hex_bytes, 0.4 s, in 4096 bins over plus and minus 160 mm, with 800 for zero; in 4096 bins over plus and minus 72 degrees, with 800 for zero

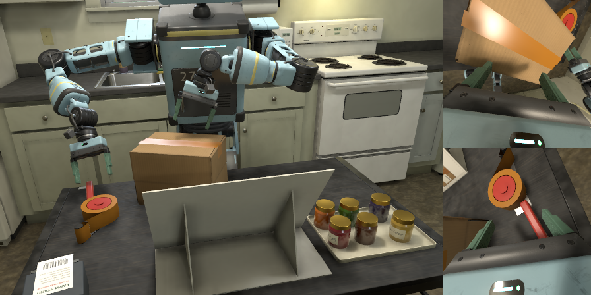R -442 513 1008, 22 79 -57, -97 23 -7, 100. L -111 357 1088, -34 94 -7, -94 -34 -5, 100. Base. Camera 1362, -1 39 92, 100 3 0

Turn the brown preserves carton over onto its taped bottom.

7827127888076FAA2417B9076A87608886D744A179800800800
